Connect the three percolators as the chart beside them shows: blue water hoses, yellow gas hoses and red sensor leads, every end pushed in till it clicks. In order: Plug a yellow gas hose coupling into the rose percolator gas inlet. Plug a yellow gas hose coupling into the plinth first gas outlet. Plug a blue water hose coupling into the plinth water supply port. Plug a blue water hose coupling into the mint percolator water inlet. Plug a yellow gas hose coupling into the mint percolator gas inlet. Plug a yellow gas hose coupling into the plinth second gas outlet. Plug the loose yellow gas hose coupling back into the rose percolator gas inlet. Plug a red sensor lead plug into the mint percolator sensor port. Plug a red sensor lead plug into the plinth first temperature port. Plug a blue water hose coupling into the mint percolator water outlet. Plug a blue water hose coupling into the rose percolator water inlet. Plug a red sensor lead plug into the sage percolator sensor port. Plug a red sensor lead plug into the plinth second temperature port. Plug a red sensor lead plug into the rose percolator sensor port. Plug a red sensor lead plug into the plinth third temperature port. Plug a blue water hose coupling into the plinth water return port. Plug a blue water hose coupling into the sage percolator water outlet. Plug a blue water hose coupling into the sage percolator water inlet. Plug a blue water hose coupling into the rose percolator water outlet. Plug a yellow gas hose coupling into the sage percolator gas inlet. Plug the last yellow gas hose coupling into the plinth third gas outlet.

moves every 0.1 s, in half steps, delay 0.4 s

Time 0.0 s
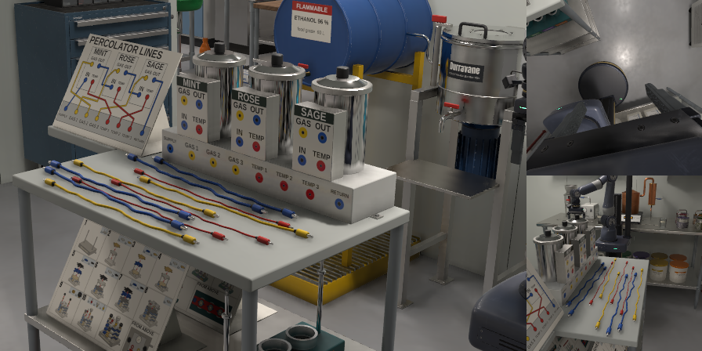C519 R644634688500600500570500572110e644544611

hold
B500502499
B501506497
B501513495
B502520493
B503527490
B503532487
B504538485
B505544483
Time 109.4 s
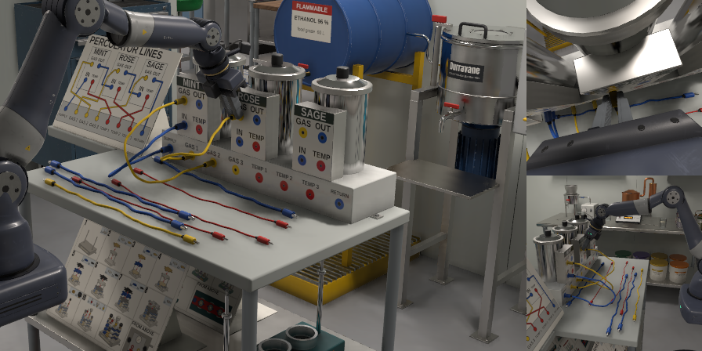C519 R485630748532588535573501432016e409559669

R494486492502500498500
R489476485502502498500
R488470473502506498500
R494472462500512500500
R505480452500520500500
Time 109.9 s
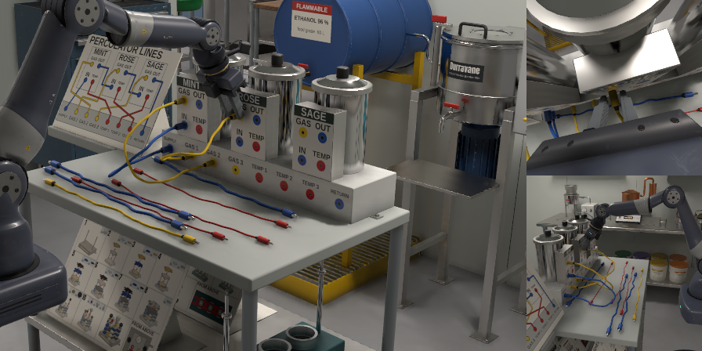C519 R485629747533588536573501432023e408558668

R517492447500526500500
R525506444500532500500
R527516446500536498500
R527526448500536498500
R527530450502536498500
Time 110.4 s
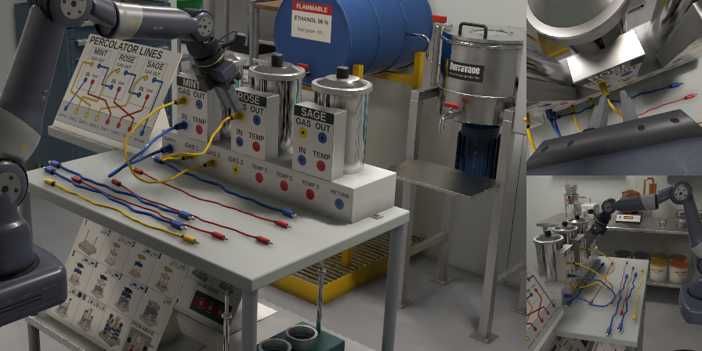C519 R485624737538587531563501422023e404554661

R527536450500536498500
R525538450500536500500
R525536452500536500500
R525534450500536498500
R525536450500536498500
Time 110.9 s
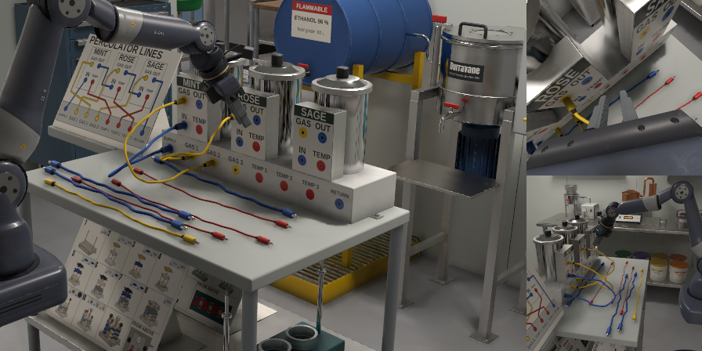C519 R493631723547586517533500406023e405554660

R525536450500536498500
R525536450500536498500
R525536452500536500500
R525536454500536500500
R525536452500536498500
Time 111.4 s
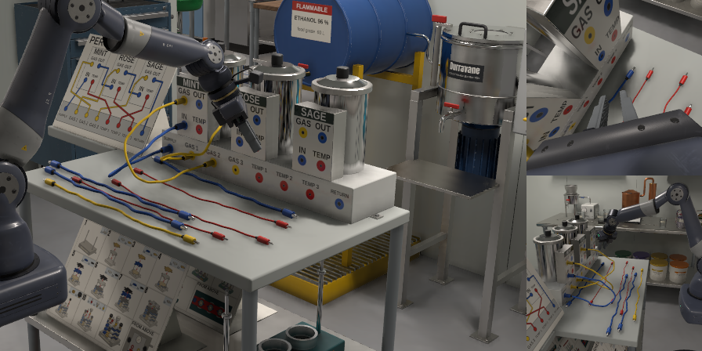C519 R500642710551586500499500400023e410557662

R523538453500536498500
R523538455498536498500
R523540455498536498500
R521540457500534498500
R520540461500528500500
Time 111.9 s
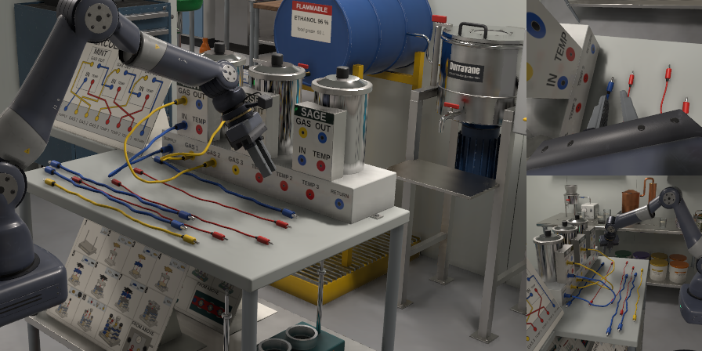C519 R507652697548586482464501407023e419562665

R516538469500522500500
R509532481500514498500
R503520490500508498500
R500508496
hold
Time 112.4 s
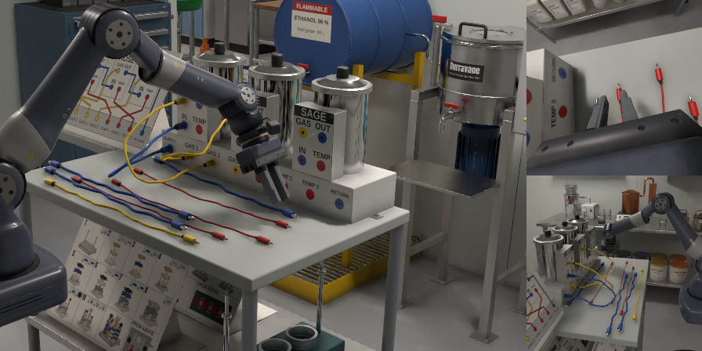C519 R513663687542585469441500420023e426568666

R498498498
hold
R498502498
R498508500500502500500
R498516500500504500500
R498524500500506500500
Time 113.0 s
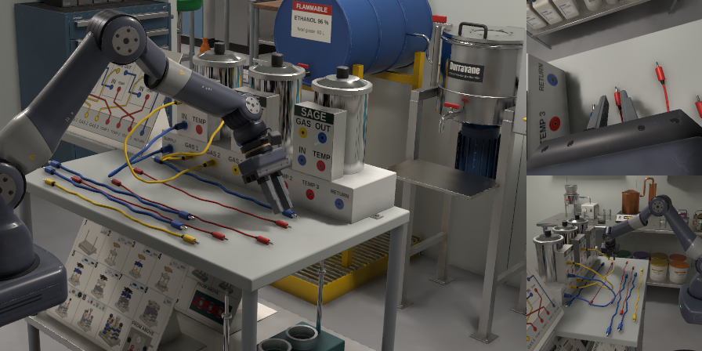C519 R514666686541585467437501423023e429572667

R498526500
R498520500500502500500
R498514500
R498508500
R498504498
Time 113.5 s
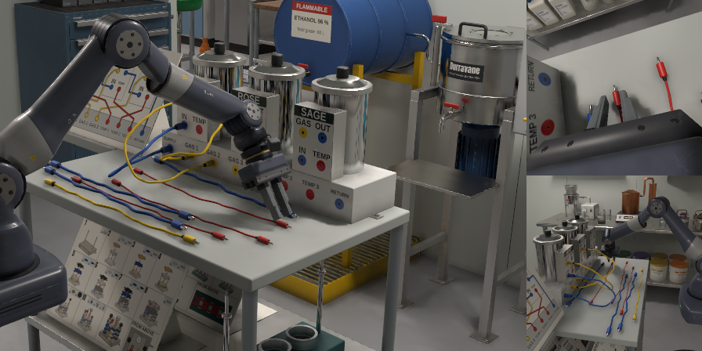C519 R514672686540585465434500425023e431574669

hold
hold
R500498498500500500477
hold
hold
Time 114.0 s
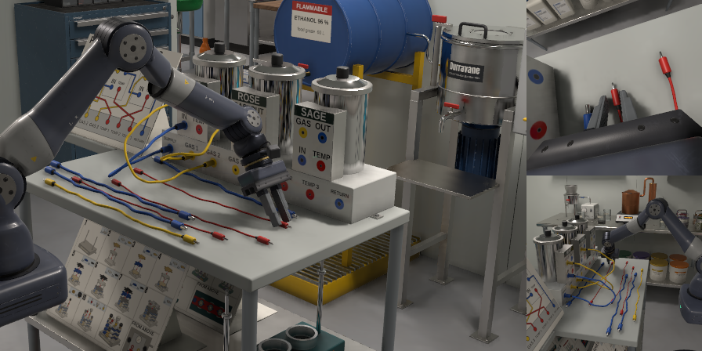C519 R513674686540585465434500425023e432576670

hold
hold
R496492500
R496482500
R494462500500498500500
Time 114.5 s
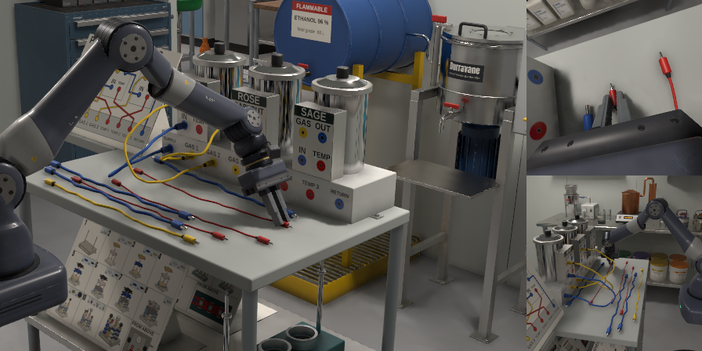C519 R514674686540585465434500425011e432576670

R494442498500494500500
R494420494500488500500
R495406488500484500500
R499396484500484500500
R501396482500482500500
R503396480500482500500
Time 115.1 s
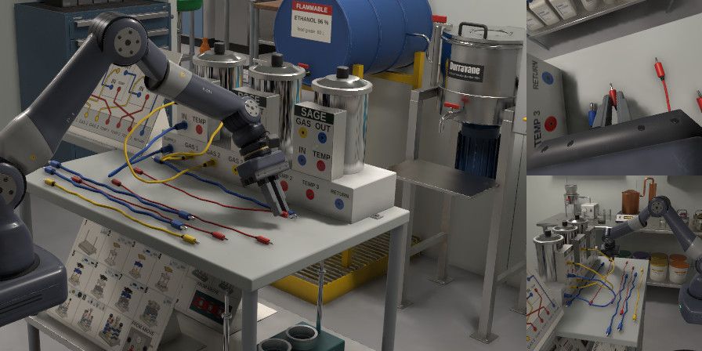C519 R512664686541585466436500423011e427569666

R503392480500480500500
R503392480500480502500
R503392480500480500500
R503396478500482500500
R503396478500482500500
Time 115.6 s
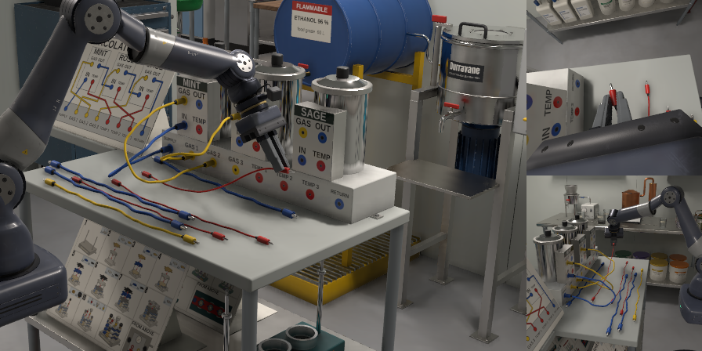C519 R513636682546585474451501413011e416558656

R501392482500480500500
R499396482500482500500
R497394484500482500500
R495394484500480500500
R489394489500480500500
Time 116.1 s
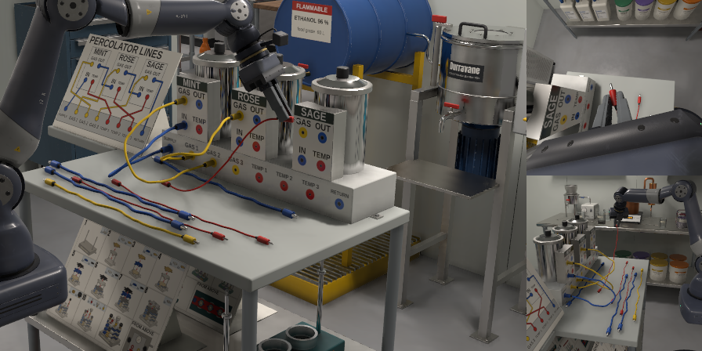C519 R513607676550585484468500405011e408552649

R484400495500480500500
R468414508500482500500
R453428521500484498500
R438460540500486500500
R431494552500486500500
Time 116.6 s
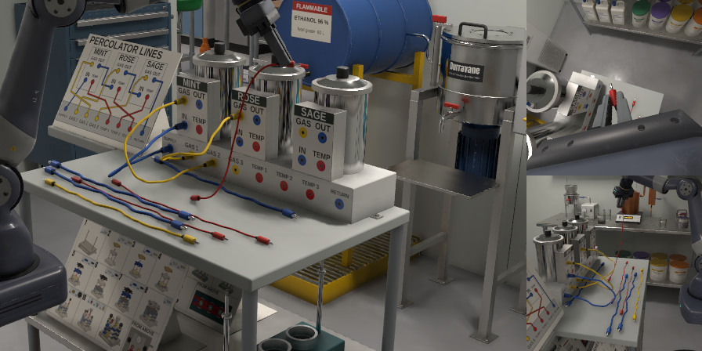C519 R512578673552585494487501401011e406551646

R431522560500486500500
R432540566500486500500
R438552570500484502500
R444556567500482502500
R446558567502480500500
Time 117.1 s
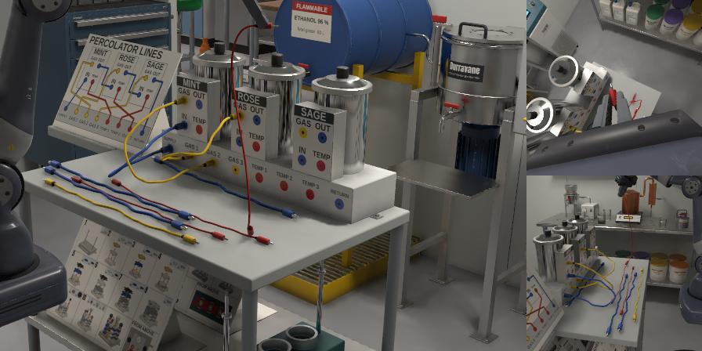C519 R497567683553585501501500400011e395547645

R446560569502478500500
R448562569500476502500
R450562569500476502500
R452564569500476500500
R452564567502476500500
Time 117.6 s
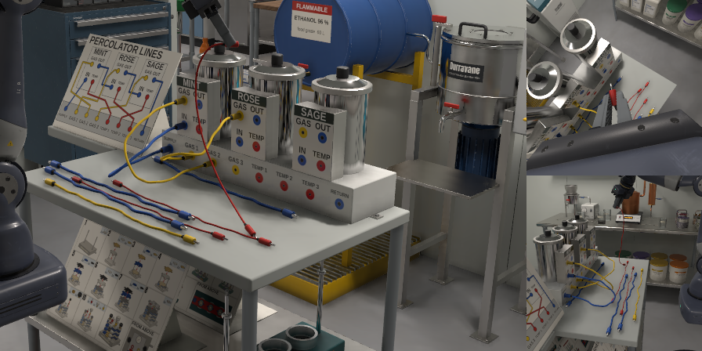C519 R481582702552585510518500402011e386545643

R452566569502476500500
R454564567500476502500
R454566567500476502500
R454564567502476500500
R454564567502476500500
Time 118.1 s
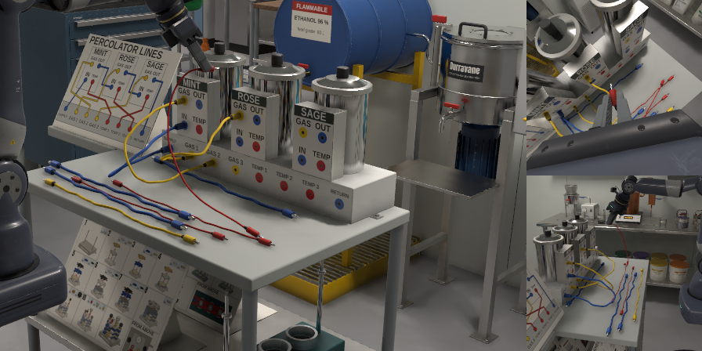C519 R467600721549585521539500408011e384545645

R454564569500476500500
R454564567500476500500
R454564567500476502500
R461570556502480502500
R475574544502486500500
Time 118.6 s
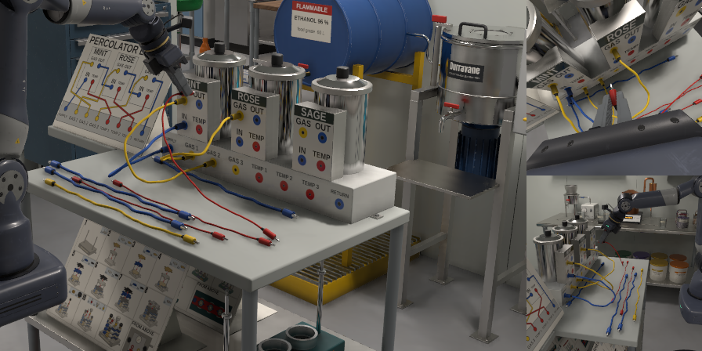C519 R454619740543585531559500419011e387547654

R492572533500492500500
R508564526500496500500
R517546521
R519524517
R511508509
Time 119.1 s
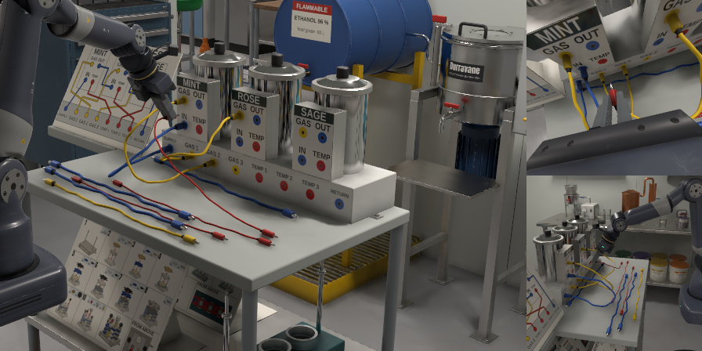C519 R445638756536585538572500431011e391552667

hold
hold
R510496505502500500500
R521496517
R530498526502500498500
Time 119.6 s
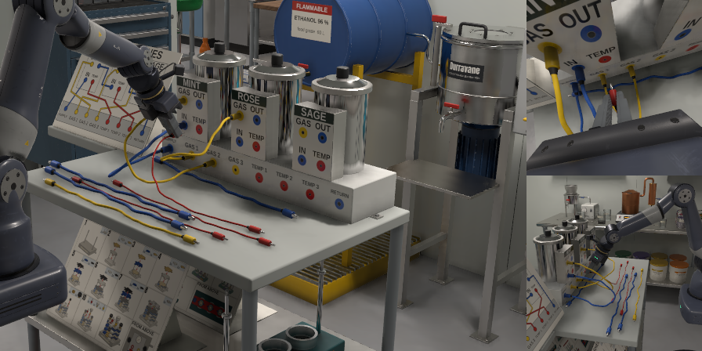C519 R448647761536585538573500432011e394556673

R534496530
R530496528
R523498521
R517498515
R515496515
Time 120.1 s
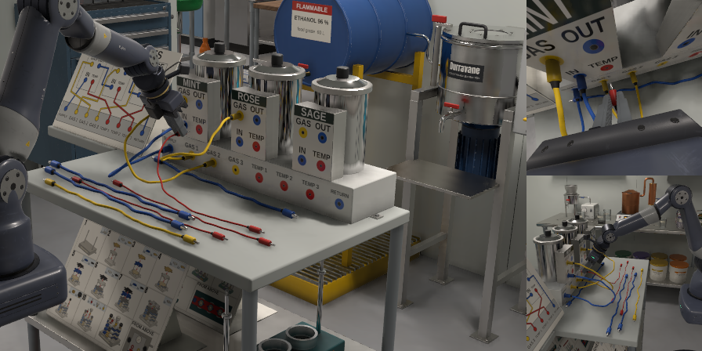C519 R453647766537584539573500432011e397559677

R519496519504500498500
R523494521
R519494515
R517494513
R513494509
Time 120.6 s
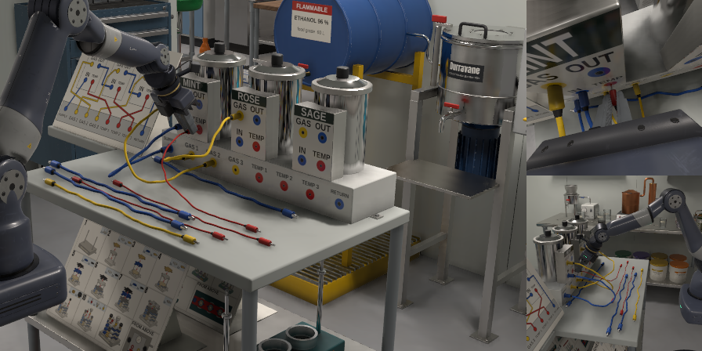C519 R457647771535585538573500432011e400562681

R510494505
R506494502
R504494498
hold
R504494498
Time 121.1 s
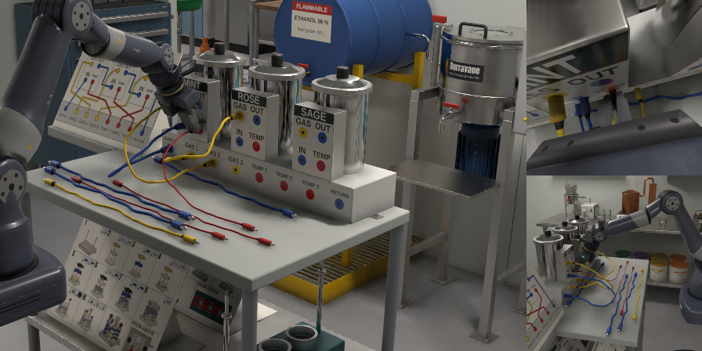C519 R459647772535585539573500432011e401563682

hold
hold
R500498498500500500500
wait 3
R500498496500500500510
hold
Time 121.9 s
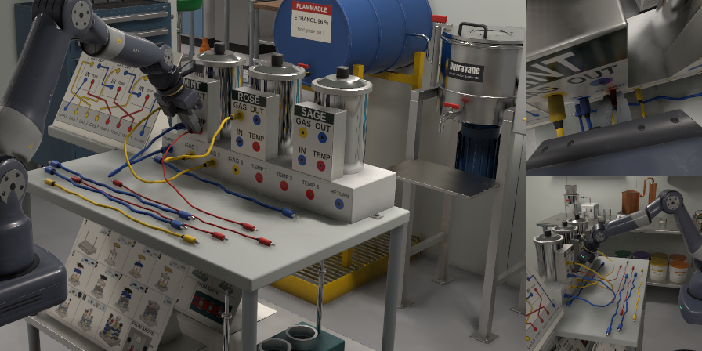C519 R459647772536585539573501432011e401563681

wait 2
R500494496
R496486492502500498500
R489472485
R478456475
R476446465500502500500
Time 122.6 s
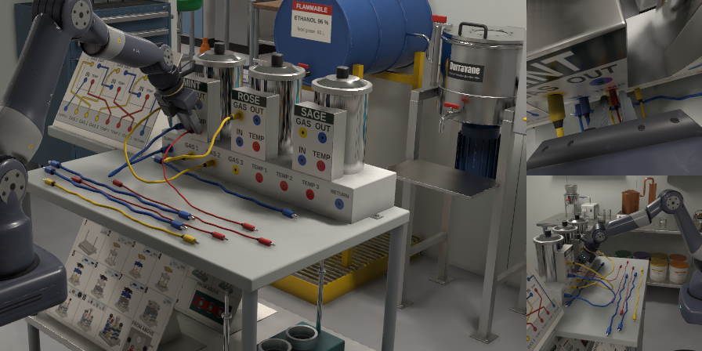C519 R458647772536585539573501432021e401562681

R483442457500508500500
R497448446500514500500
R514462437500522500500
R530474426500530500500
R537484422500534500500
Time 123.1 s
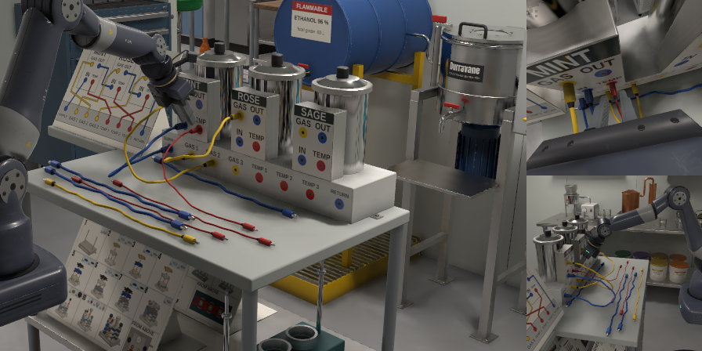C519 R454637766537584539572500431021e395555672

R539488420500536500500
R541490421500536500500
R541490419498538502500
R539488420498538502500
R539492420500536500500
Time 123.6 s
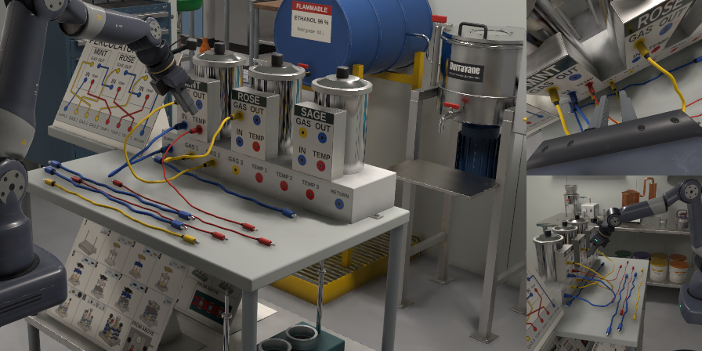C519 R460629747546584529553501415021e392551662

R539498422500536500500
R539508423498536500500
R538522428498536500500
R536536430500538500500
R532546434500536500500
